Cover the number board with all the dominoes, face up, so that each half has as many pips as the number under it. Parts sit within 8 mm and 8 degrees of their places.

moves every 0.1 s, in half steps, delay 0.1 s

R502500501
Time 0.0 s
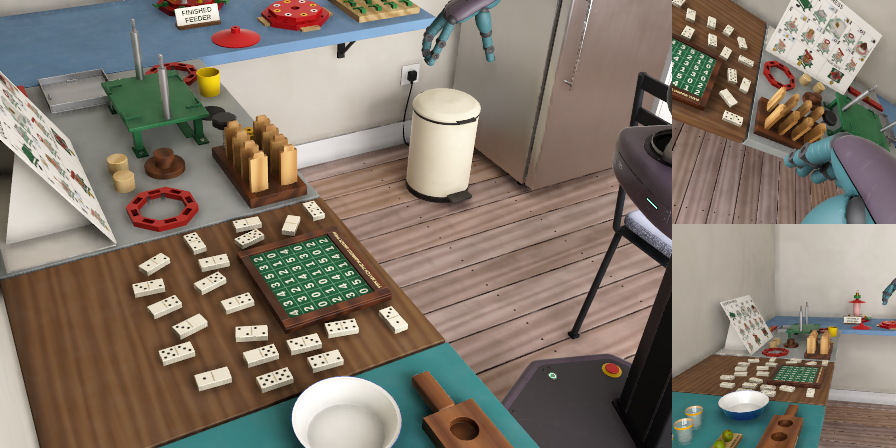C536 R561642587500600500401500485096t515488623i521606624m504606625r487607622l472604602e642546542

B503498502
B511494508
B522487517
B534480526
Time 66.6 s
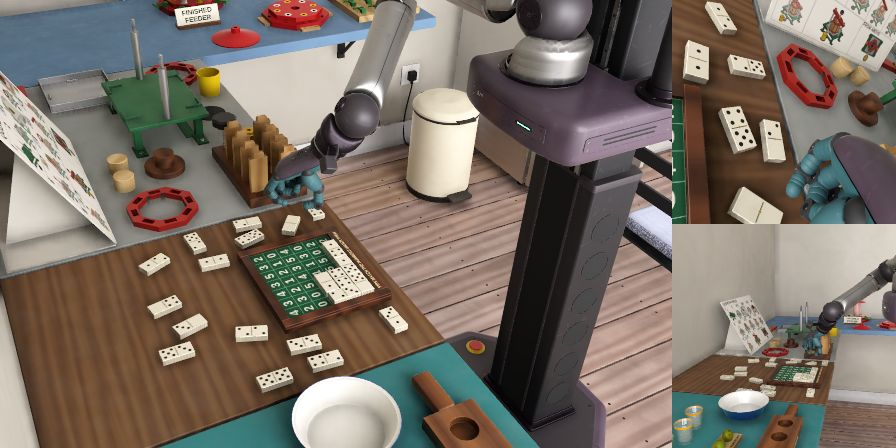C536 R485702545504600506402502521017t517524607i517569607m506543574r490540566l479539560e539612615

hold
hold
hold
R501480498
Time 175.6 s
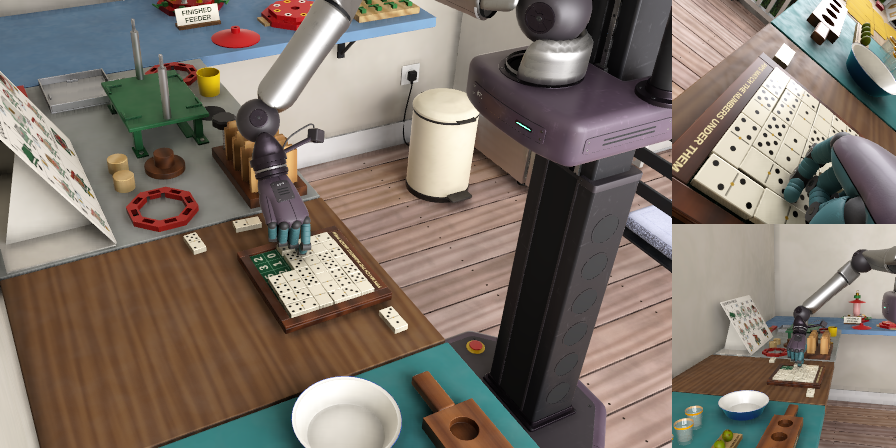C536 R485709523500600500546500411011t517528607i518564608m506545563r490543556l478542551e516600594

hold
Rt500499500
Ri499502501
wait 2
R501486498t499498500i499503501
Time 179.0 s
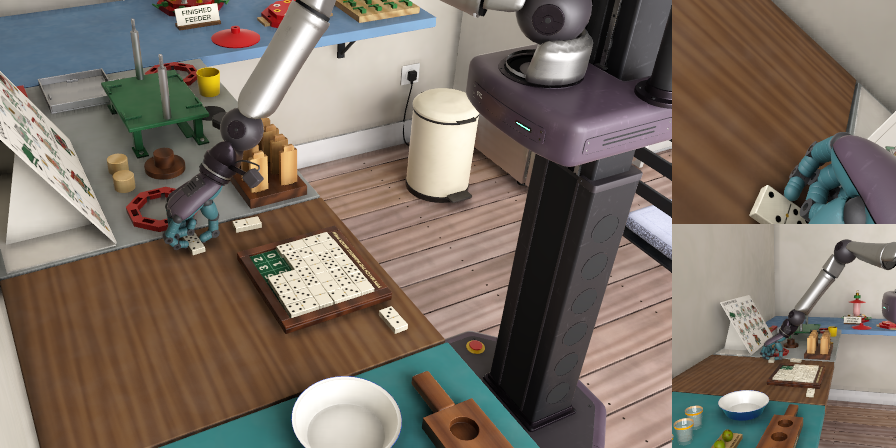C536 R439713528500600500415500448010t517529607i518565608m506543574r490540566l479539559e507591574

Rt501505498i501496498m500500497r500500497
Rm500500497r500500497l501500497
Rt500506498i501493498m500500497r500500497
Rm500500497r500500497l501501498
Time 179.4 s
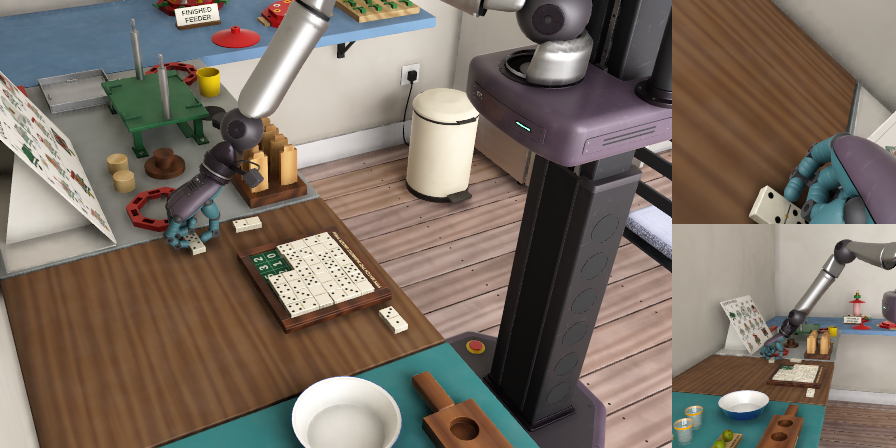C536 R439713528500600500415500448010t518529606i518564608m507543571r490540563l479539557e507591574

R503498497m500500497r500500497l500500498
hold
R504500498m500500497r500500497l500500498
hold
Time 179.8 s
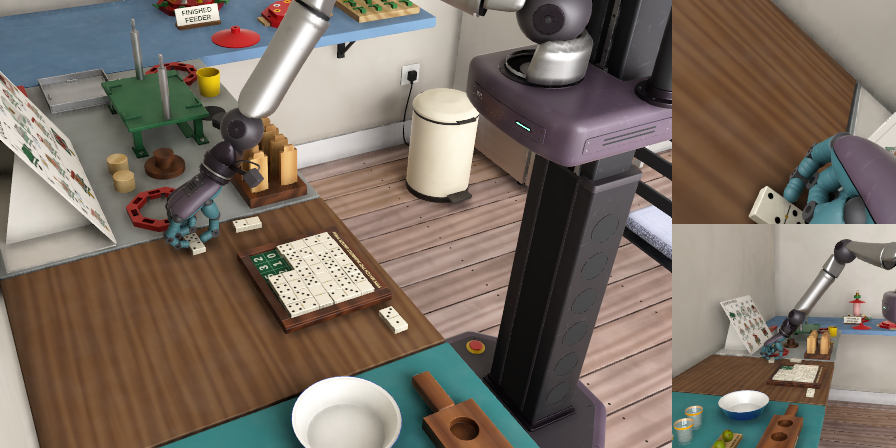C536 R439712528500600500415500448010t517528607i518564608m507543568r490540560l479540555e507590573

hold
R503478500m500501498r500501498l500501498
R505458497498496499500
R520442488498478499500
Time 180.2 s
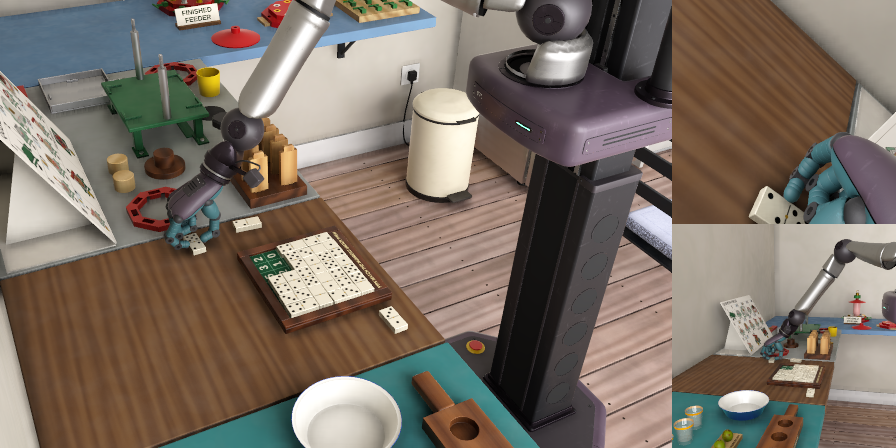C536 R440712528500600500415500448010t517529607i518564608m507543565r491540558l479540553e507590574

R545444477498452499500m500501498r499501499l500501499
R573460462500420500500
R595478451500396500500
R608492442500380500500r500502499e521560556
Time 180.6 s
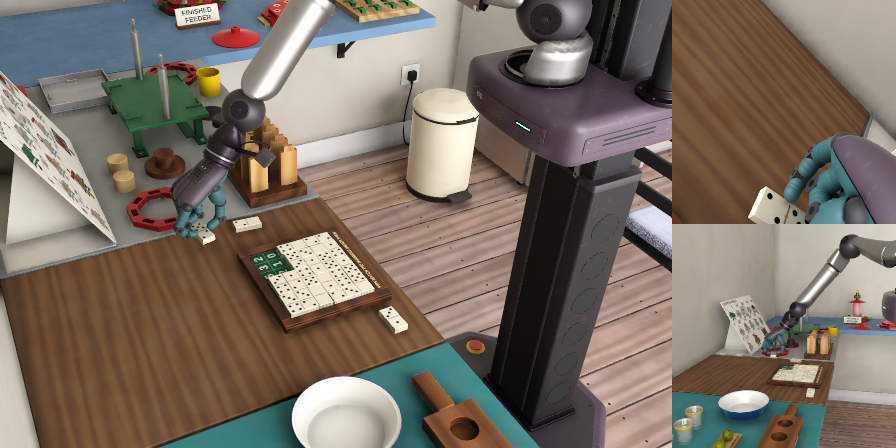C536 R446703525501600500429500430011t517528607i518564608m507545563r490541556l478542551e511586581

R612498440498374499500
R614498438497374500500
R612500440497376500500
R597508448498392499500
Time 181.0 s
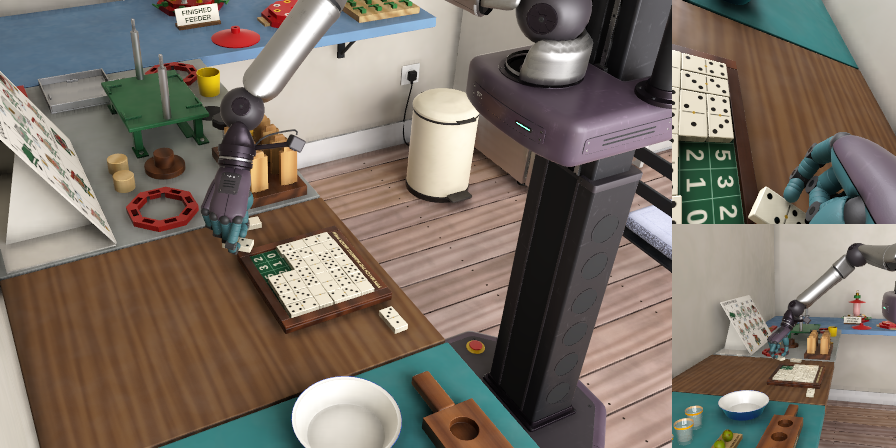C536 R464702515500600501492501400011t517528607i518564608m507545562r490543555l478542551e513595588

R579518459498414499500
R549518476500446497500
R526510488
hold
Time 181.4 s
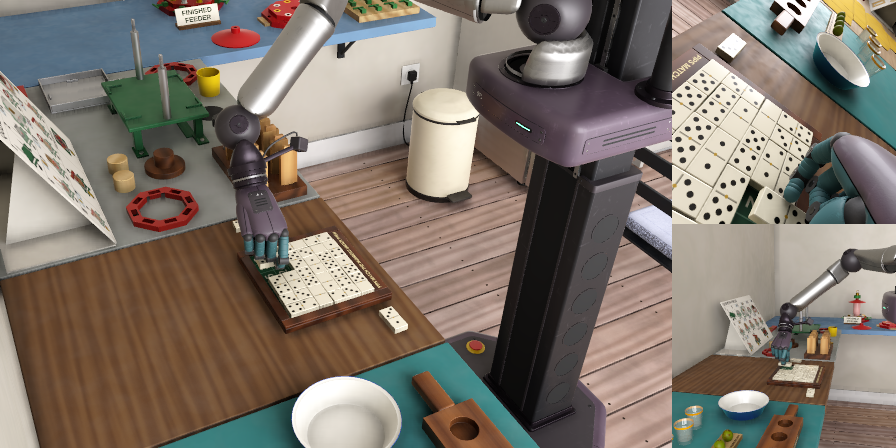C536 R478705507500600500545500411011t517528607i518564608m507545562r490543555l478542551e510600582

hold
hold
R503510500
R504518498500500503500
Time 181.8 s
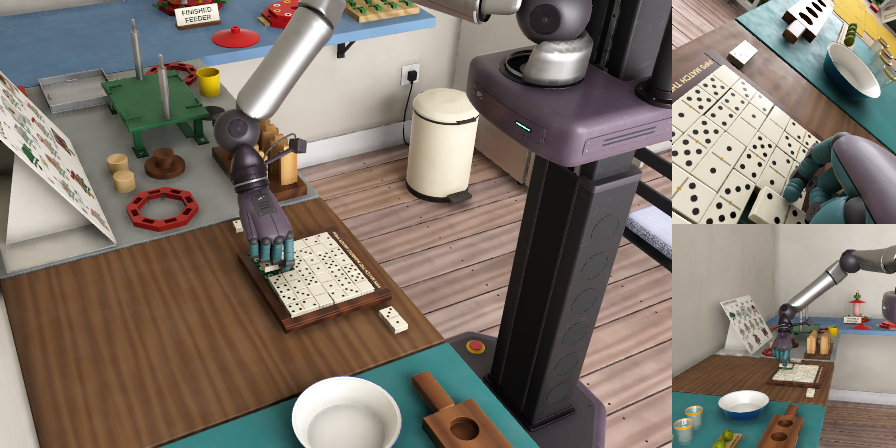C536 R479705507501600500548500412011t517528607i518564608m507545562r490543555l478542551e509600581

R507518498
R508510496
R508506496
R505506497
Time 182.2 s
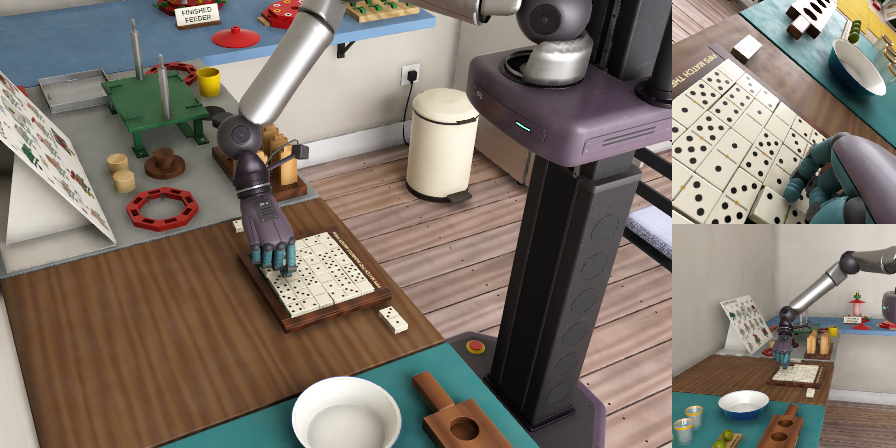C536 R480708506500600500548500412011t517528607i518564608m507545562r490543555l478542551e509602581

hold
Rt500505498i501495498
Rt500502499i500498499
Rt500499500i500501500
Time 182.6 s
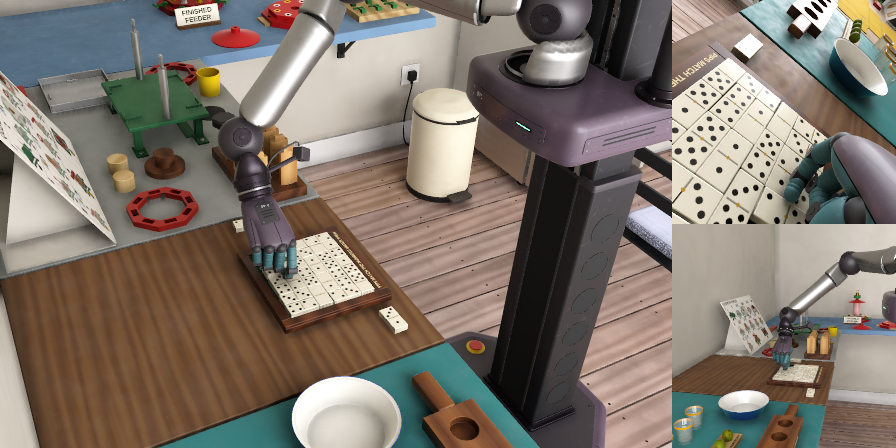C536 R480708506500600500548500412011t517528607i518564608m507545562r490543555l478542551e509602581

Rt500496501i500503500
hold
Rt500499500
hold
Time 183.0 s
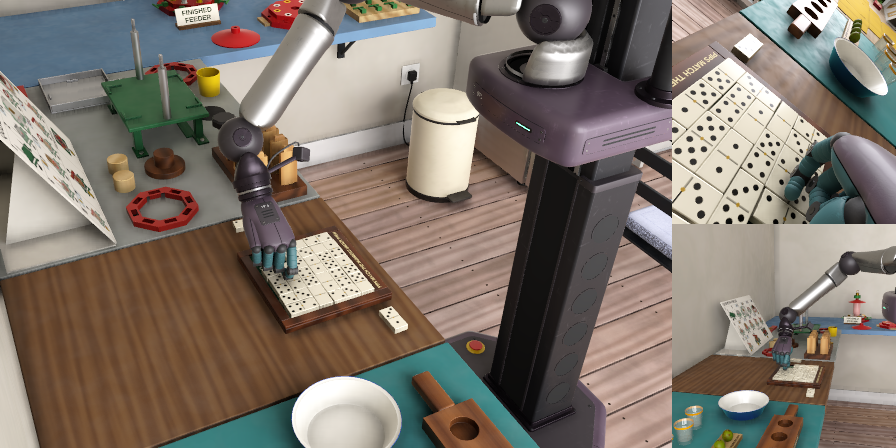C536 R480709506500600500548500412015t517525608i518566608m507545562r490543555l478542551e509602581

Rt500501499i499502501
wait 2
R502488501t499498500i499504501
R507476498500504500500
R527470486500522500500t500499500m500500501r500499501l500500501
R551476472500546500500i500500499m500499505r500498504l500498504
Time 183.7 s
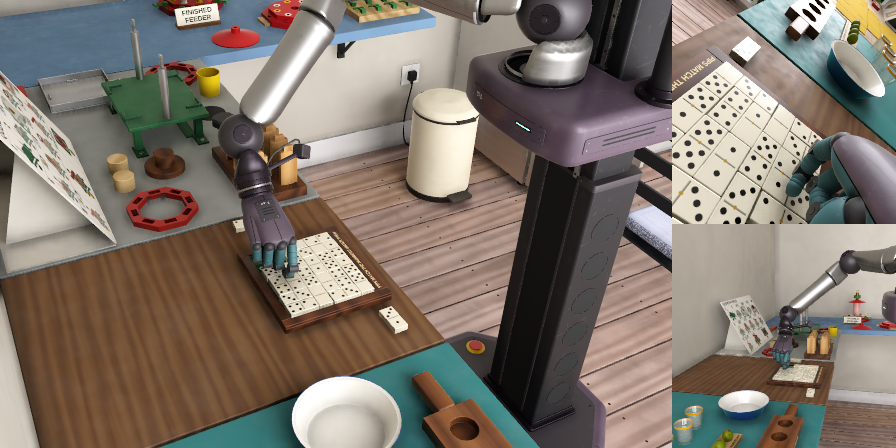C536 R480706506500600500547500412018t516524607i517570609m507545562r490543555l478542551e509601581

R576488462500570500500i500499499m500498507r500497505l500499503e520452532
R591494453500584500500m500498508r500499506l501498505e511446509
R600496448498590499500m500500506l500500503e492418457
R604496443497590500500m500501505r500500502l500500503e469388378
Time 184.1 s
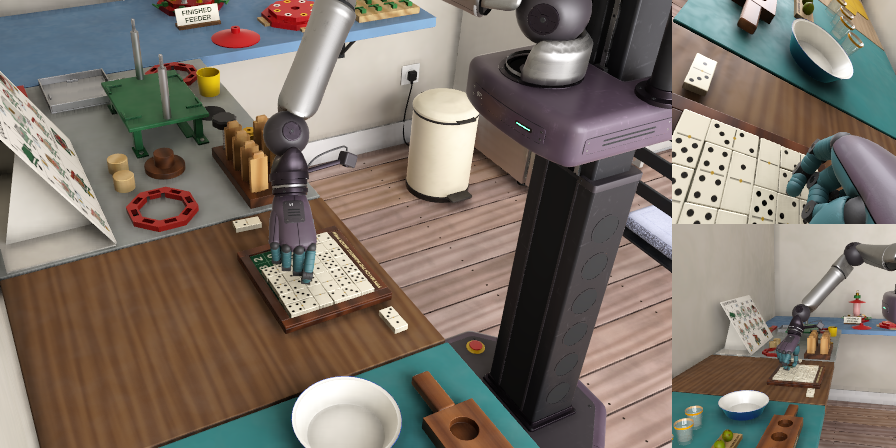C536 R493705500500600501509501400017t517525607i517570608m507543570r490540562l478540556e512593585

R601496444497592500500r500500502l500500502e460388316
R603496442499596502500r500500502e464424286
R609496440499608502500r500500502
R611504444502610501500r500500502l501500501e482530293
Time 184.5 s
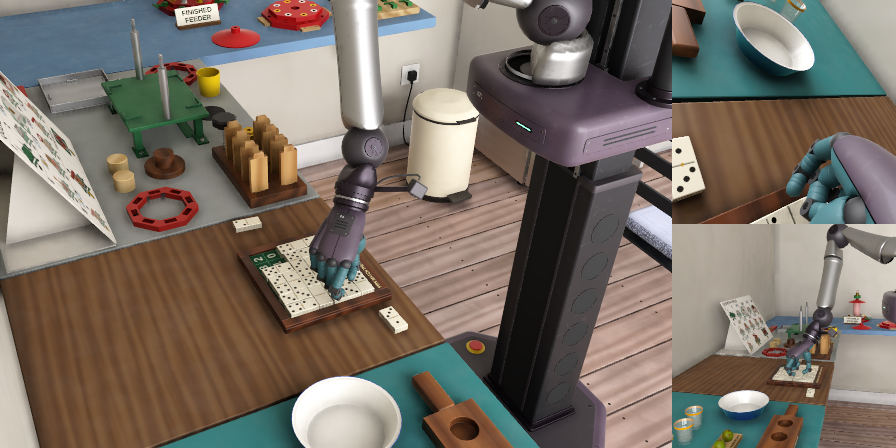C536 R511704489501600499456499410017t517525607i517570608m507544574r490541564l478540558e506576560

R604518453504598501500e490572321
R582526467504574501500e496580364
R549520481503544503500l500499501e499564423
R522510492502520501500e500530466
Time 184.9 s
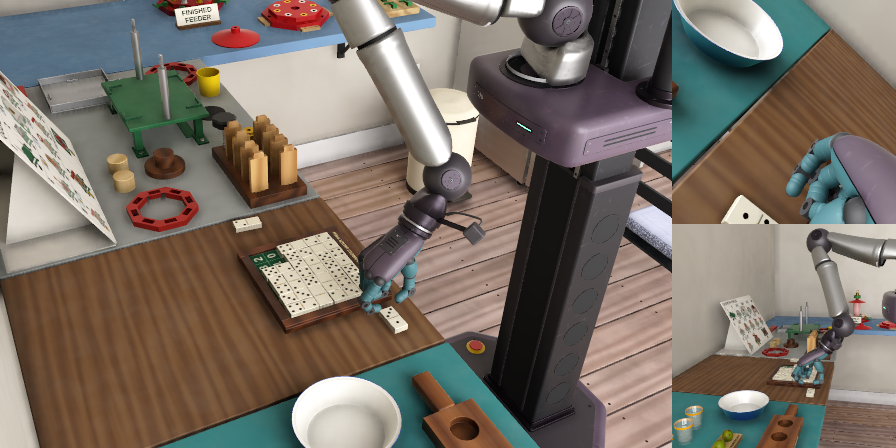C536 R527707481501600499415500447017t517525607i517570608m507544574r490540566l479540559e503584529

Re500508490
hold
hold
R500512500
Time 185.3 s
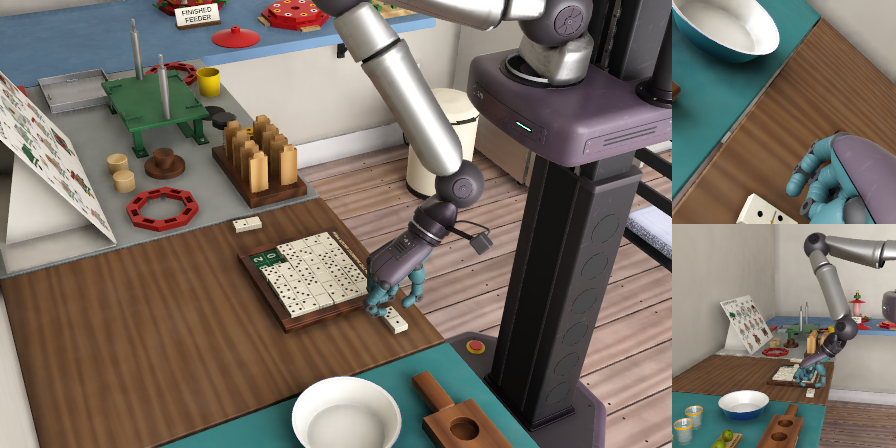C536 R528707480500600500413500451017t517525607i517570608m507544574r490540566l479539560e504587525

R498524499
R500530500
R500524500
R502514501
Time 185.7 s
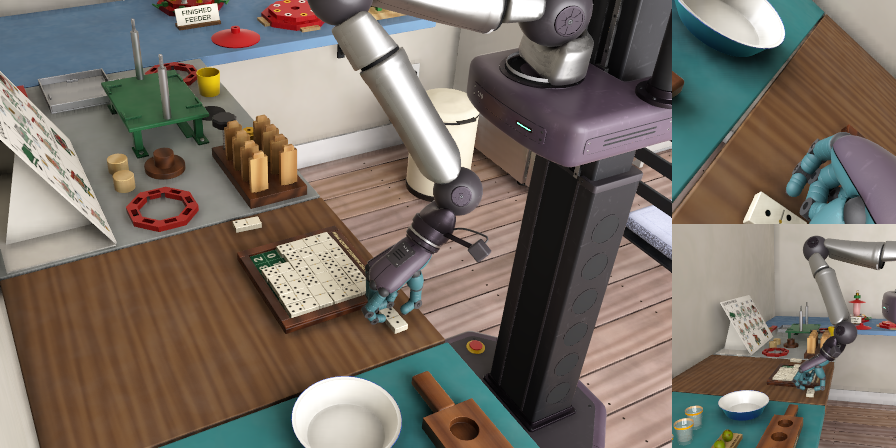C536 R528711480500600500413500451017t517525607i517570608m507544574r490540566l479539560e503590524

Rt501505500i501495500
hold
Ri500495500
R503498500t499497500i500495500
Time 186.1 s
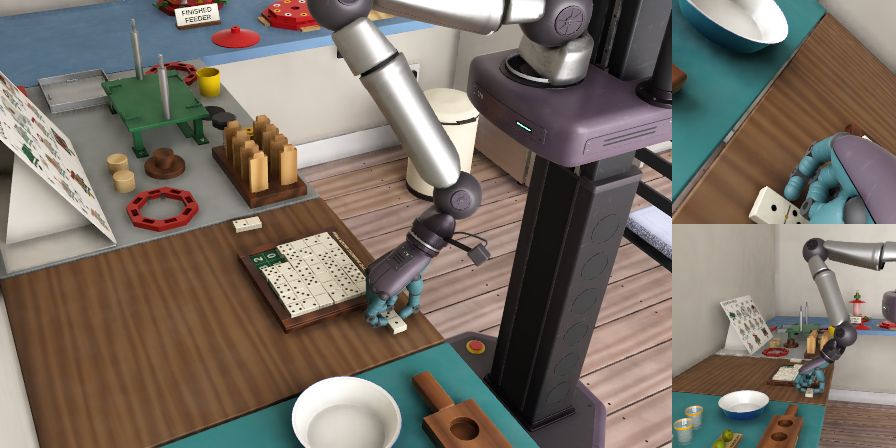C536 R528712480500600500413500451011t518529607i518565608m507544574r490540566l479539560e503592523

Rt499497499i500499499
Rt500501498i501498498m500500499r500500499l500500499
Rt501506498i501495498m500500497r500500497l501500497
Rt501507498i501494498
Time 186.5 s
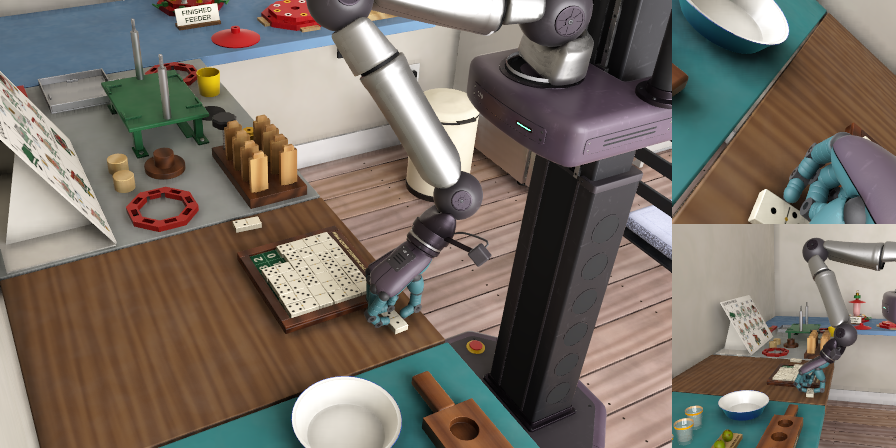C536 R528712480500600500413500451012t517527606i518563607m507544574r490540565l478539559e503592523

Rm500500497r500500497l501501497
Rm500500497r500500497l501501497
R500490503m500500497
R500470503m500500497r500500497l500500498e501474511
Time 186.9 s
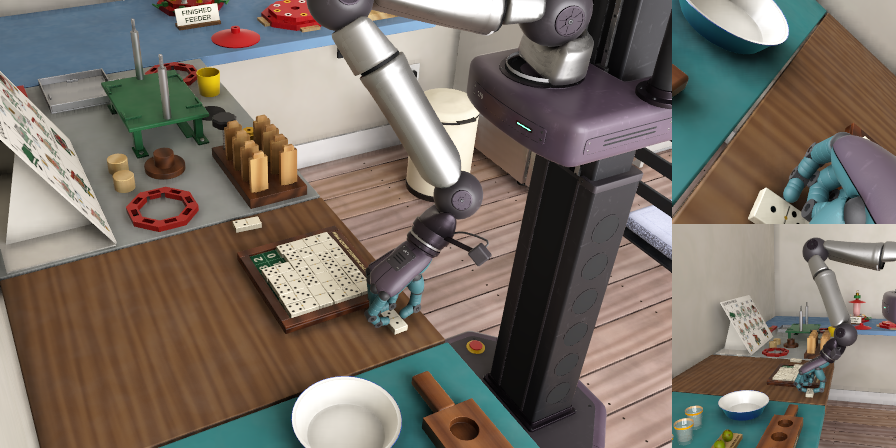C536 R528712480500600500413500451011t518528607i518564608m507544569r490540561l479540555e503592523

R488450508500490500500e504440527
R468442520500472500500t499505497i501493497m500500497r500501497l500500498e507412555
R437452536499448502500e509400593
R408472554497424500500m500500497l500501498e511410637
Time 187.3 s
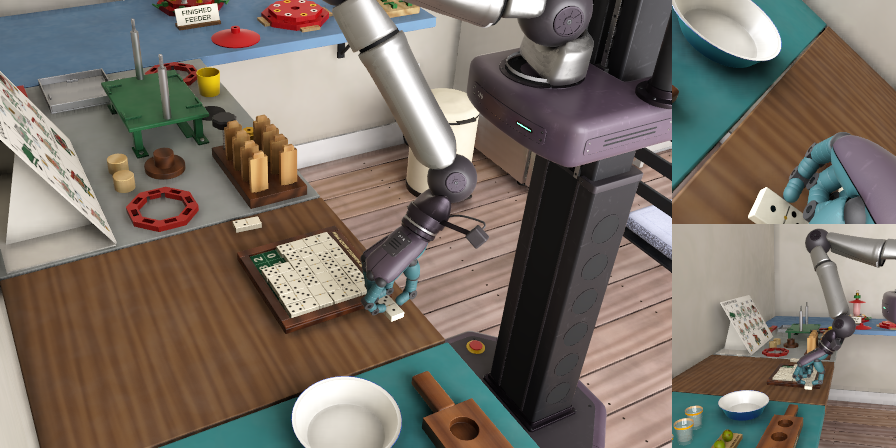C536 R525705481500600500418500443011t518528607i518564608m507544566r491541558l479540553e504584527

R391488566497410500500m500500497r499501498e515440673
R386496575500402500500e522482705
R389500577500404500500
R392502577502408501500m500501500r500502499l500501499
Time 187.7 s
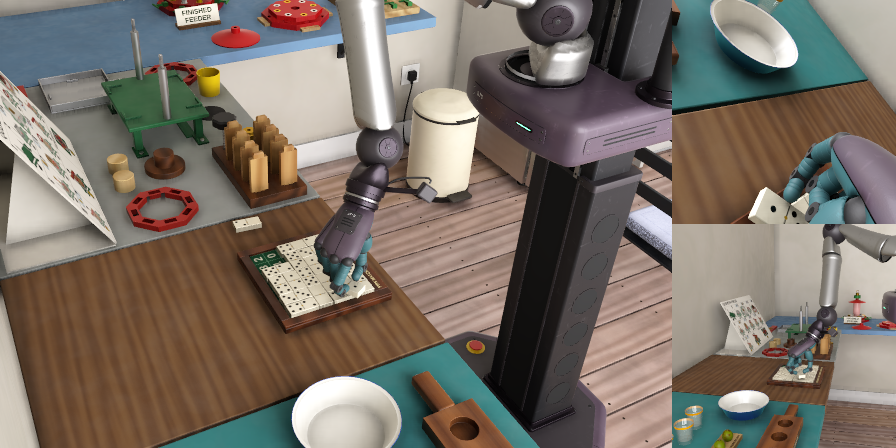C536 R508702491500600499457499410011t518528607i518564608m507544563r490542556l479541551e506572552

R391502578503414503500e554638711
R385500576503414503500e546640642
R383498572500410500500e523626566
R399506562497414497500
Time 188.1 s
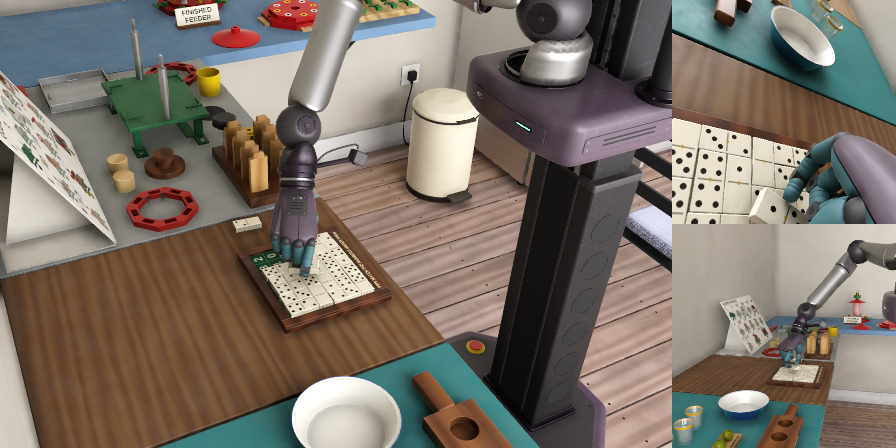C536 R488703504499600501508501400011t518528607i518564608m507545563r490543556l478542551e514591588

R421514551497428497500
R455516533498454499500
hold
R496502505
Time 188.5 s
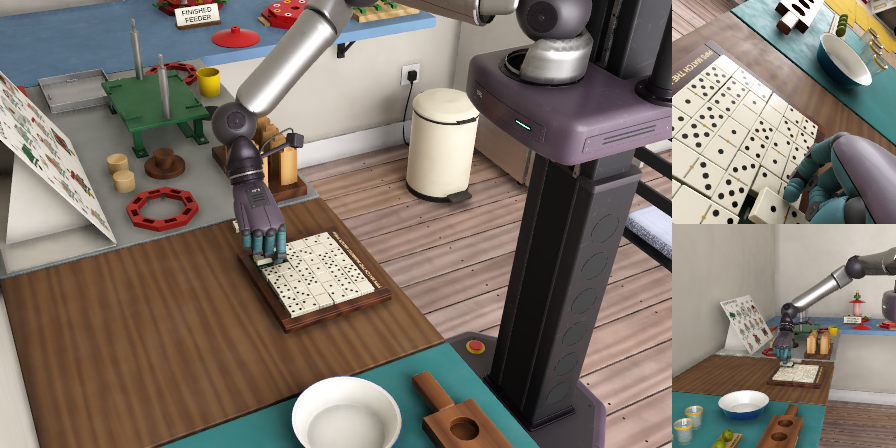C536 R475705512500600499545499411011t518528607i518564608m507545563r490543556l478542551e513607588

hold
hold
R504508498502498501500
R507516498502496501500
R513516497
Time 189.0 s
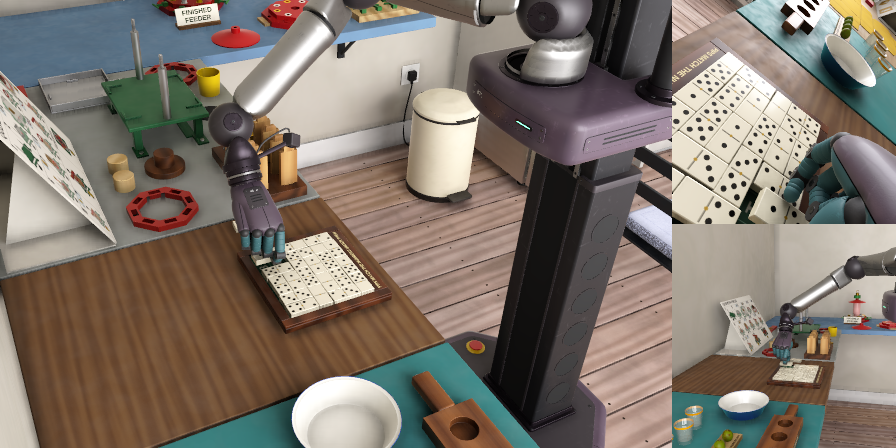C536 R475705512500600500546500411011t518528607i518564608m507545563r490543556l478542551e513607587

R515510497
R514506499
R508508499
hold
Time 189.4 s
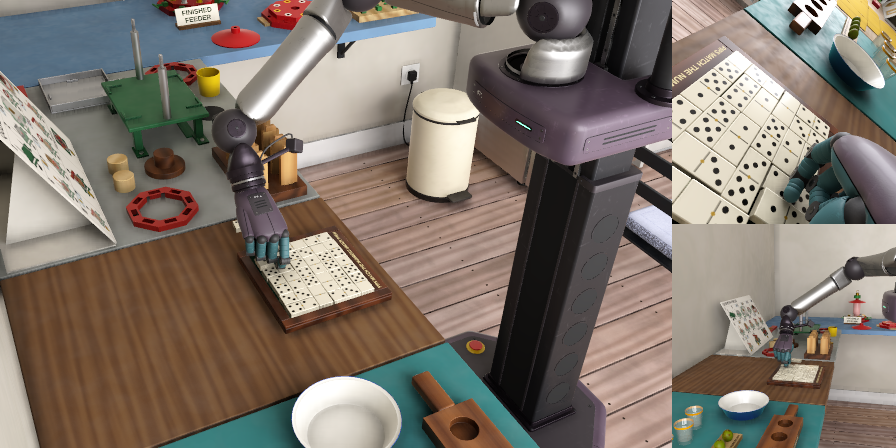C536 R477708512500600500548500412011t518528607i518564608m507545563r490543556l478542551e512608587

Rt499503498i501494497
Rt500501499i501498499
Rt500499500i500501500
Rt500496500i500503500
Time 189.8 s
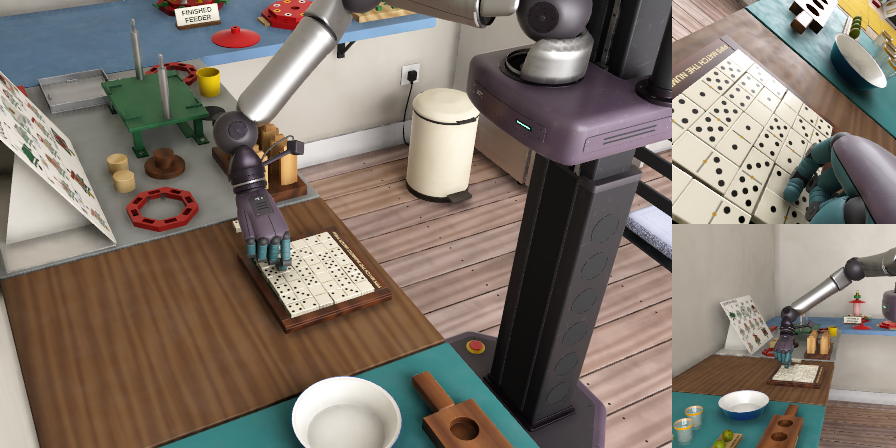C536 R477709512500600500548500412011t518528607i518564608m507545563r490543556l478542551e512609587

Ri499503500
Rt499499500
Rt500501500
Rt500501500i500502501
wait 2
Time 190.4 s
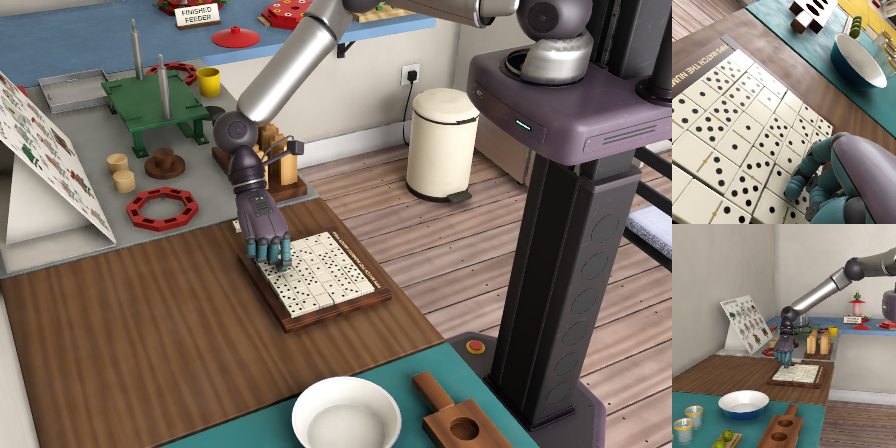C536 R477709512500600500548500412015t517526607i518567607m507545563r490543556l478542551e512609587

R503486500t500498500i499503501
R500474503i499504501
R492470522500502500500m500499502r500499501l500499501
R479476547500504500500i500500499m500499505r500499502
R465486580500508500500m500498507r500498506l500499504
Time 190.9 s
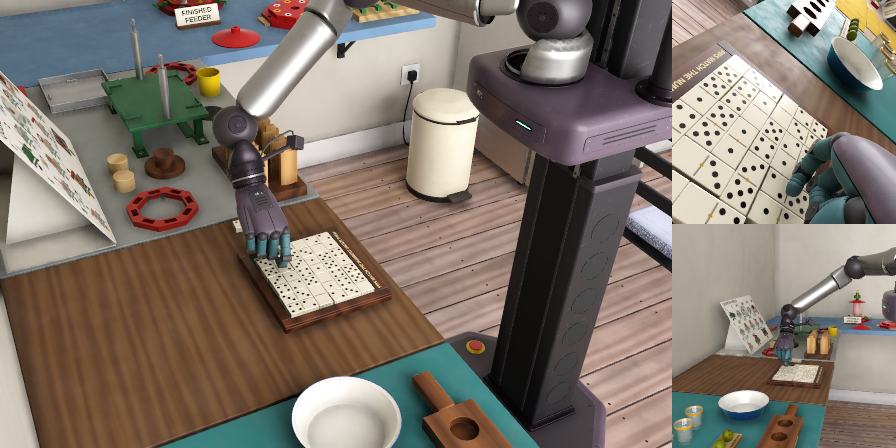C536 R477705512500600500547500412019t517524607i517570608m507545563r490543556l478541551e513606588

R453494604500510500500m500499507r500499504l501499504
R449498618500512500500t500501500m500500506r500498506l501499506e526512537
R447502620500510500500r500499505e526518532
R454512605500510500500l500499504e519526521
